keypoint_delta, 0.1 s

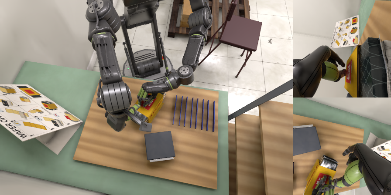R -75 569 154, 30 85 43, -59 52 -61, 54, tips 15 -1 124, 15 94 125, 6 43 74, -10 40 66, -22 39 59. L -34 661 239, -44 63 -64, 89 38 -24, 0, tips 12 -37 124, 16 -58 126, 6 -44 75, -10 -40 66, -21 -39 59. Base. Camera 797, -2 93 37, 100 2 0

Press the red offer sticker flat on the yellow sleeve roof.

R500500500497503496503498502t500500500i500500500m500500500r500500499l500500499 L500504500505502500497499502t508505502i500500500m500500500r500500500l500500500 B500500500
